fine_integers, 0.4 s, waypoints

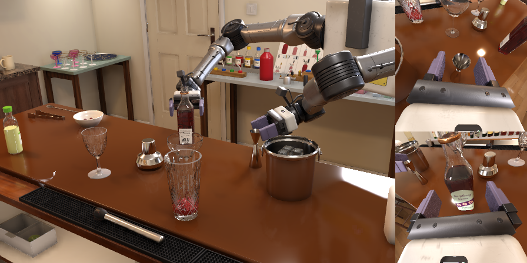R 469 -416 120, 58 80 -17, 81 -59 0, 94. L 403 -101 121, 89 -33 -31, -35 -94 0, 61. Base. Camera 1285 892 629, -51 -78 -36, -83 56 -4
46894,-41632,12037,-18185,-9284,-15254,9400,40339,-10093,12055,23440,-4240,17084,6103,0,0,0

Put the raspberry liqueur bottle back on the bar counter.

49761,-37589,9376,-18283,-9195,-15318,9400,42092,-10744,7024,23425,-4260,17076,6103,16,13,-3
